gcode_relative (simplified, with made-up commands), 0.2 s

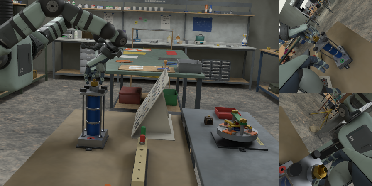R 432 -46 257, 0 0 -100, -98 -20 0, 24, tips 12 13 104, 13 65 105, 6 36 62, -8 34 55. L 412 173 251, 0 0 -100, -26 97 0, 52, tips 12 -7 105, 20 -71 105, 5 -71 105, -9 -34 55. Base. Camera 677 -1355 502, -4 98 -21, 100 5 4

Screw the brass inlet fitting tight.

T1 G91 G1 X0.6 Y0.2 Z0.3 A0.0 B0.0 C-5.6 S14.7
T1 M100 (thumb) 0.0 6.2 0.0
T1 M100 (index) 0.0 -7.9 0.0
T2 G91 G1 X0.0 Y0.5 Z-0.1 A0.0 B0.0 C0.0 S52.0
